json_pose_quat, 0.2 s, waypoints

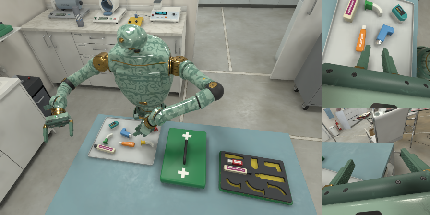R 617 -312 162, 88 41 -23, 42 -91 0, 110. L 478 44 83, -3 -67 -74, -100 4 1, 28. Base. Camera 1087 321 931, -68 -14 -72, -16 99 -4
{"right": {"position": [0.617, -0.312, 0.162], "rotation": [0.135, -0.765, -0.169, -0.607], "gripper": 0.110}, "left": {"position": [0.478, 0.044, 0.083], "rotation": [0.260, 0.647, -0.673, 0.246], "gripper": 0.028}, "base": [0.000, 0.000, 0.000]}

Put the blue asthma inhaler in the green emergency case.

{"left": {"position": [0.471, 0.014, 0.077], "rotation": [0.286, 0.583, -0.726, 0.226]}}
